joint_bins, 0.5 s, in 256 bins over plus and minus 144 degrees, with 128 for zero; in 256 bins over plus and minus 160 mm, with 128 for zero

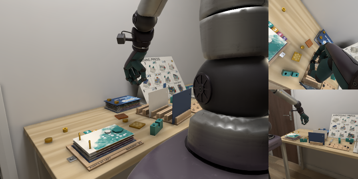R joints 33 8 10 114 -2 33 -27, 437 -167 177, -24 -19 -95, 97 -2 -24, 4, tips 18 32 107, 18 59 108, 6 44 68, -10 41 61, -21 40 55. Torso joints 627. Base. Camera -23 296 298, 71 -67 -21, -69 -72 -3

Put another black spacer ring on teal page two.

131 131 135 129 143 129 106 2 128 128 128 128 128 128 128 128 128 128 128 128 128 128 128 128 128 128 128
